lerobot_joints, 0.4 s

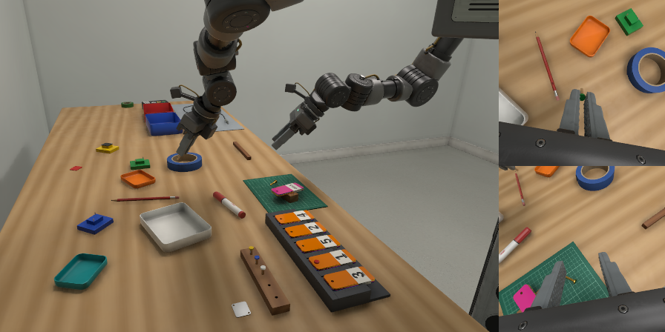R joints 23 5 -64 90 5 -61 -147, 506 79 120, 59 34 -73, 51 -86 0, 46. L joints 71 33 -106 76 -40 -35 -43, 657 306 126, 51 11 -85, 20 -98 -1, 8. Torso joints 924. Base. Camera -15 954 458, 53 -76 -38, -81 -58 2
{"right_j1.pos": 23.2, "right_j2.pos": 4.7, "right_j3.pos": -63.9, "right_j4.pos": 89.9, "right_j5.pos": 4.8, "right_j6.pos": -60.8, "right_j7.pos": -146.5, "right_grip.pos": 42, "left_j1.pos": 70.7, "left_j2.pos": 32.9, "left_j3.pos": -105.5, "left_j4.pos": 76.3, "left_j5.pos": -39.7, "left_j6.pos": -34.9, "left_j7.pos": -43.5, "left_grip.pos": 7, "t1.pos": 924.3, "forward.pos": 0.0, "left.pos": 0.0, "turn_left.pos": 0.0}

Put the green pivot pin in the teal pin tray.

{"right_j1.pos": 23.3, "right_j2.pos": 4.7, "right_j3.pos": -64.0, "right_j4.pos": 89.9, "right_j5.pos": 5.0, "right_j6.pos": -60.9, "right_j7.pos": -146.6, "right_grip.pos": 42, "left_j1.pos": 69.8, "left_j2.pos": 43.8, "left_j3.pos": -107.3, "left_j4.pos": 80.7, "left_j5.pos": -34.9, "left_j6.pos": -36.5, "left_j7.pos": -42.9, "left_grip.pos": 0, "t1.pos": 924.4, "forward.pos": 0.0, "left.pos": 0.0, "turn_left.pos": 0.0}
